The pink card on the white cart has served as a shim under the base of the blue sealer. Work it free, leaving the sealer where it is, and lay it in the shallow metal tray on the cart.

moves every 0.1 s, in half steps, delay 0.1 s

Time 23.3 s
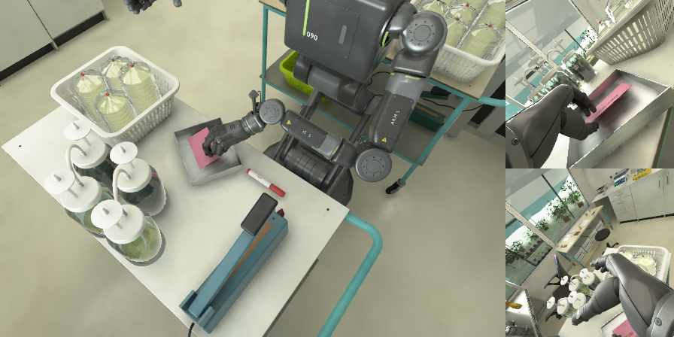C558 R448596412480539410405516528096t515488623i521606624m504606625r487607622l472604602e436610497 L472700390462591481589541520026t515473624i524433625m506433624r490459559l478459554e580684368

L504458499t500500501i499501500r500500504l500500503
L501482499500500503500m500501500r500500502l500500502
Lr500500502
Lt500499500r500500502
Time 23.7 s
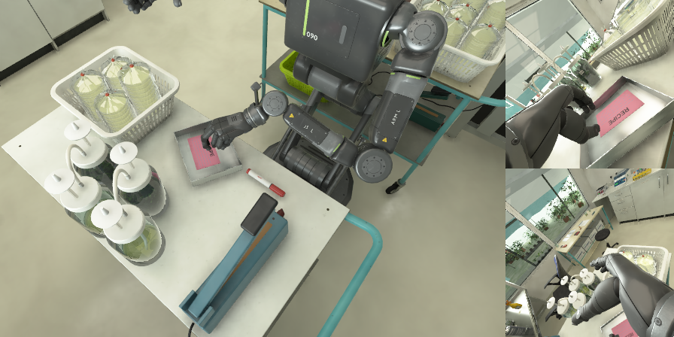C558 R448596412480539410405516528096t515488623i521606624m504606625r487607622l472604602e436610497 L472694390460590480588544519030t515475625i524431625m506431625r490459564l478460558e580683367

Ll501500501
hold
L503498500
L504498499
Ll500501501
hold
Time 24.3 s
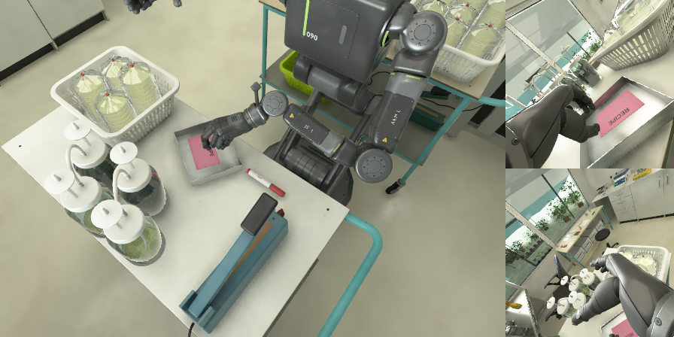C558 R448596412480539410405516528096t515488623i521606624m504606625r487607622l472604602e436610497 L472694389460589480588544519028t515474625i524431625m506431625r490459566l479460559e580683366

L503498500
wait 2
L510466493500498500500t500506500i500494501m500495501
L520430486501496501500t500512500i500489501m500489501
L534404475504492507500t500516500i500484500m500484500e503474472
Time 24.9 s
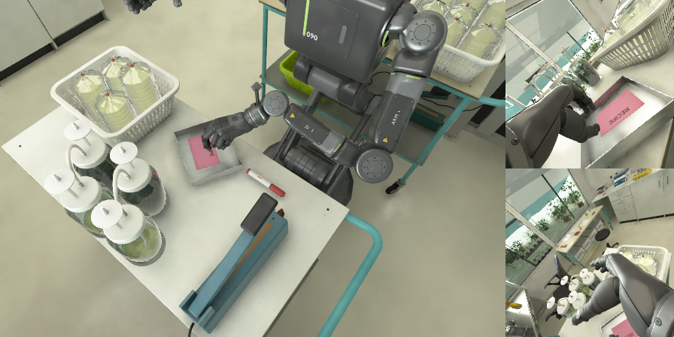C558 R448596412480539410405516528096t515488623i521606624m504606625r487607622l472604602e436610497 L473690389460589480588544520034t515477625i524428626m506428625r490459566l478461560e579682365

L547404465508486511500t500518500i500483500m500483500e516478470
L553408459510484513500t500518500i500483500m500483500
L548420463508484511500t500518500i500483500m500483500
L531448478504490507500t500516498i500485498m500484499
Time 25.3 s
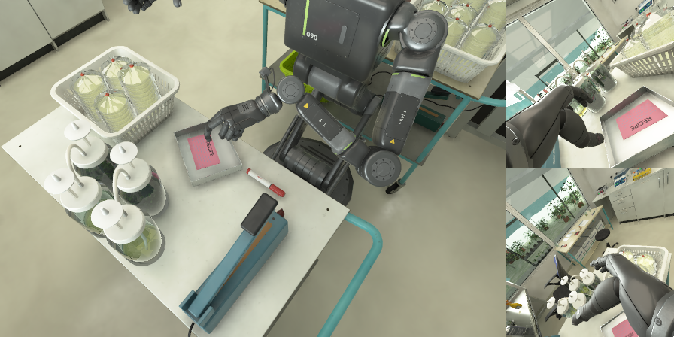C558 R448596412480539410405516528096t515488623i521606624m504606625r487607622l472604602e436610497 L482672382455587481582548530078t515500625i524406626m507407626r490459566l478461560e583678360

hold
Lm500495500
hold
hold
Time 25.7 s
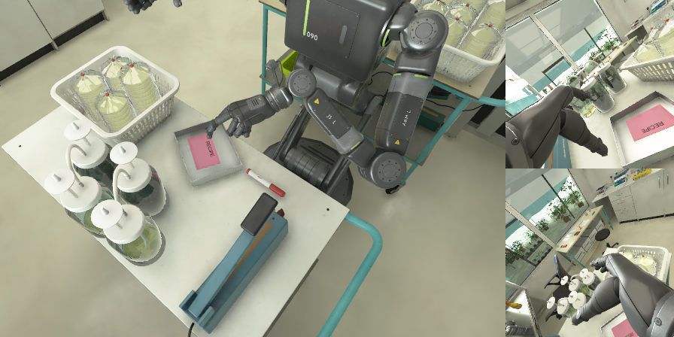C558 R448596412480539410405516528096t515488623i521606624m504606625r487607622l472604602e436610497 L484667380454587481580550533096t515512623i523397625m507394625r490459566l478461560e583677359

hold
hold
hold
hold
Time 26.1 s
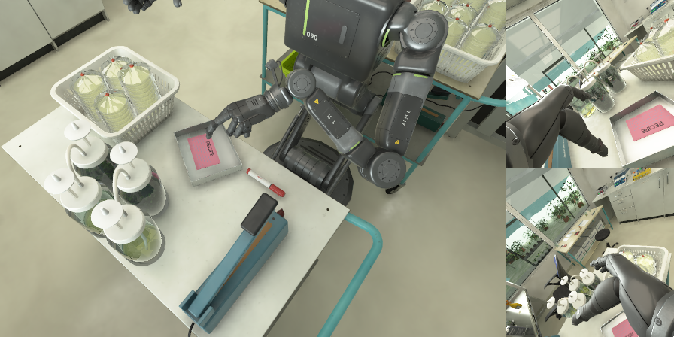C558 R448596412480539410405516528096t515488623i521606624m504606625r487607622l472604602e436610497 L484668380454587481580550533096t515512623i523397625m507393626r490459566l478461560e583677359

hold
hold
hold
hold
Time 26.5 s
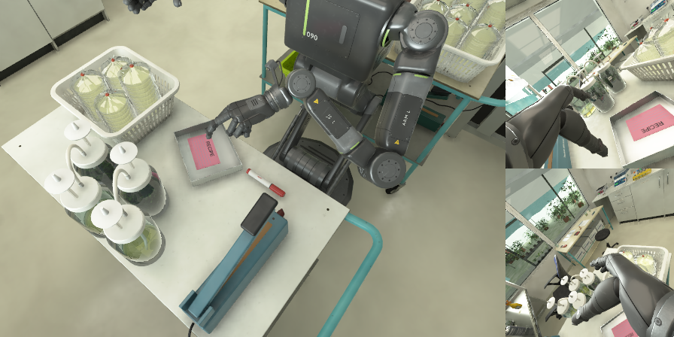C558 R448596412480539410405516528096t515488623i521606624m504606625r487607622l472604602e436610497 L484668380454587481580550533096t515512623i523397625m507393626r490459566l478461560e583677359

done
